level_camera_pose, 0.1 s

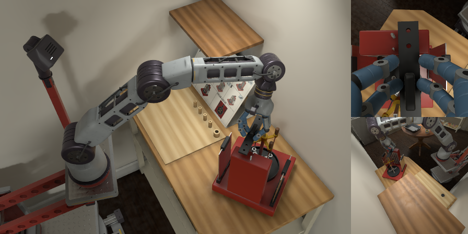R 218 1053 800, -19 92 -33, -88 -1 48, 25, tips 18 -21 147, 18 20 146, -18 17 146, -18 -17 146. Base. Camera 1421, -4 77 64, 100 5 0
R555763450481592467412499548025t500500500i500500500m500500500r500500500 B500500500

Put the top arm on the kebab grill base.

R556764449481592467412499548025m500483493r500517493
